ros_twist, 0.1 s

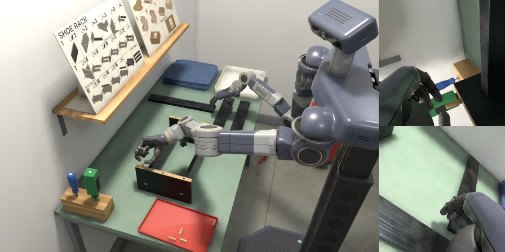R 467 -429 68, 0 1 -100, 100 -1 0, 80, tips 15 -1 124, 21 94 125, 4 95 125, -13 95 122, -28 96 107. L 664 162 166, 16 89 -42, -98 19 2, 7, tips 18 -32 107, 18 -63 108, 6 -43 74, -10 -40 66, -22 -39 60. Base. Camera 205 1004 1093, 23 -75 -62, -95 -30 0

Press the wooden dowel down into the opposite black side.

right_twist: {linear: {x: 0.000, y: 0.000, z: 0.000}, angular: {x: 0.00, y: 0.00, z: 0.00}}
right_gripper: {position: 0.080}
right_thumb: {thumb_x: 0.000, thumb_y: 0.000, thumb_z: 0.000}
right_index: {index_x: 0.000, index_y: 0.000, index_z: 0.000}
right_middle: {middle_x: 0.000, middle_y: 0.000, middle_z: 0.000}
right_ring: {ring_x: 0.000, ring_y: 0.000, ring_z: 0.000}
right_little: {little_x: 0.000, little_y: 0.000, little_z: 0.000}
left_twist: {linear: {x: -0.044, y: 0.015, z: 0.021}, angular: {x: -0.24, y: 0.07, z: -0.01}}
left_gripper: {position: 0.007}
left_thumb: {thumb_x: 0.000, thumb_y: 0.000, thumb_z: 0.000}
left_index: {index_x: 0.000, index_y: 0.000, index_z: 0.000}
left_middle: {middle_x: 0.000, middle_y: 0.000, middle_z: 0.000}
left_ring: {ring_x: 0.000, ring_y: 0.000, ring_z: 0.000}
left_little: {little_x: 0.000, little_y: 0.000, little_z: 0.000}
cmd_vel: {linear: {x: 0.000, y: 0.000}, angular: {z: 0.00}}
